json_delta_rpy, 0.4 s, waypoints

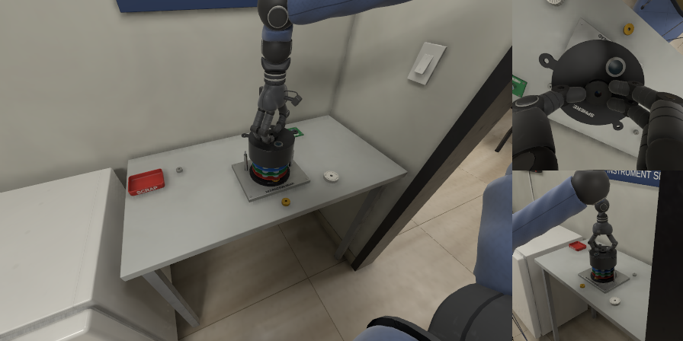R 699 -213 183, 0 0 -100, -62 78 0, 34, tips 0 -30 159, 15 26 160, -15 27 160. Base. Head -13 43. Camera 137 -25 569, 71 -17 -68, -23 -97 0

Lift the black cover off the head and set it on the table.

{"arm": {"position": {"x": -1.5, "y": 8.4, "z": 72.5}, "rotation": {"roll": -0.1, "pitch": 0.2, "yaw": 0.0}, "grip": 0.13, "thumb": {"thumb_x": 0.0, "thumb_y": 11.9, "thumb_z": -5.1}, "index": {"index_x": 0.0, "index_y": -10.8, "index_z": -4.3}, "middle": {"middle_x": 0.0, "middle_y": -9.8, "middle_z": -4.2}}}
